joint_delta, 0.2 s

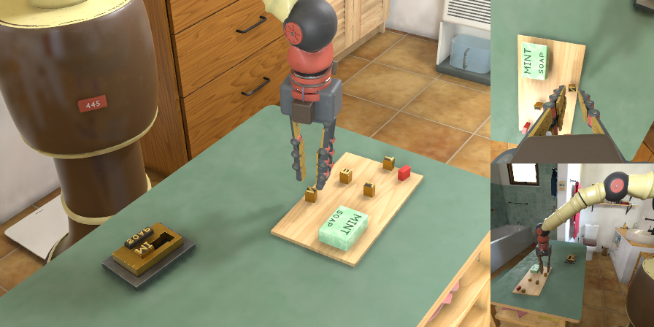R joints -25 38 44 46 0 52 70, 679 308 868, -1 0 -100, -70 -71 1, 27. Torso joints 280. Camera 1577 -100 1592, -78 25 -58, 35 93 -7

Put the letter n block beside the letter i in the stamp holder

R500513501495500491500500
